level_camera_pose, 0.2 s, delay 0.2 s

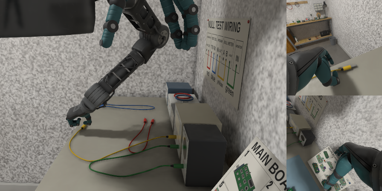R 5 31 374, 1 99 -13, 93 3 35, 96, tips 15 -12 123, 21 106 124, 4 106 125, -13 107 122. L -264 455 1018, 4 91 42, 100 0 -9, 14, tips 17 -26 107, 17 -67 108, 6 -43 74, -10 -40 66. Base. Camera 495, 1 30 96, 100 -2 0
R501508344501599487593503535096t500500500i500500500m500500500r500500500 L434614504504591542600500491014t500500500i500500500m500500500r500500500 B500500500

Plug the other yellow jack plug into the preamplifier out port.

L434615509505591542599500489015i500499500
